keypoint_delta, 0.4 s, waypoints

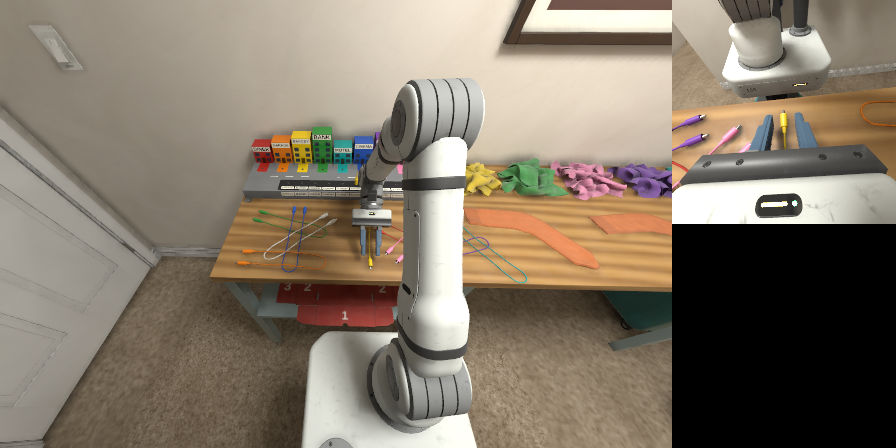R 100 542 360, -3 55 -83, -100 1 4, 30. Base. Camera 578, 0 76 65, 100 0 0

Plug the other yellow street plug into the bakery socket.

R500522488500498500500498500 B500500500
